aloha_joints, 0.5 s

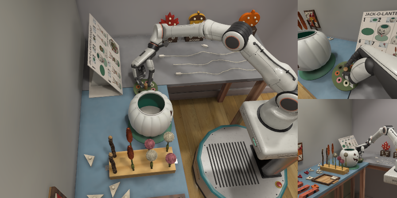R joints 42 57 61 28 88 -88, 678 -272 66, -12 59 -80, 98 20 0, 3, tips 21 48 176, 23 83 178, 9 62 98, -14 57 87, -30 57 78. Torso joints 478. Base. Camera 763 539 1057, -8 -58 -81, -100 9 3
[0.731, 1.002, 1.069, 0.488, 1.527, -1.538, 0.02, 0.021, 0.048, 0.176, 0.023, 0.083, 0.178, 0.009, 0.062, 0.098, -0.014, 0.057, 0.087, -0.030, 0.057, 0.078, 0.478, 0.000, 0.000, 0.000]

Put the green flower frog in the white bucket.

[0.731, 0.942, 1.060, 0.452, 1.580, -1.502, 0.00, 0.023, 0.067, 0.171, 0.025, 0.066, 0.172, 0.009, 0.062, 0.090, -0.014, 0.059, 0.081, -0.030, 0.059, 0.073, 0.478, 0.000, 0.000, 0.000]
